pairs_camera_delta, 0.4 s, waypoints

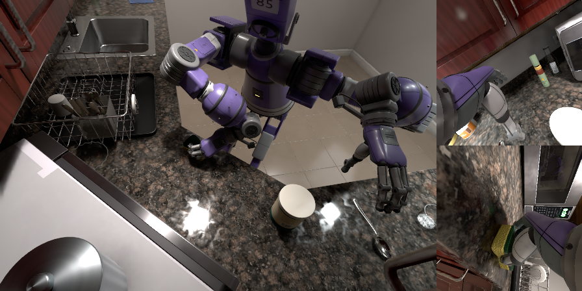R -77 11 818, -66 2 75, -59 60 -54, 38, tips 14 17 125, 21 70 126, 4 70 126, -12 61 122. L 321 93 490, -15 88 44, -3 -45 89, 96, tips 15 21 118, 21 -114 119, 4 -116 120, -12 -116 117. Camera 667, 7 -62 -78

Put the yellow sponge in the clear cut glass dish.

R: position x=-72 y=+75 z=-66 grip=-15 thumb thumb_x=+1 thumb_y=+9 thumb_z=-1 index index_x=+0 index_y=-5 index_z=+0 middle middle_x=+0 middle_y=-5 middle_z=-1 ring ring_x=+0 ring_y=+0 ring_z=+0 | L: position x=-1 y=+0 z=+0 grip=-1 thumb thumb_x=+0 thumb_y=+0 thumb_z=+0 index index_x=+0 index_y=-1 index_z=+0 middle middle_x=+0 middle_y=+0 middle_z=+0 ring ring_x=+0 ring_y=+1 ring_z=+0
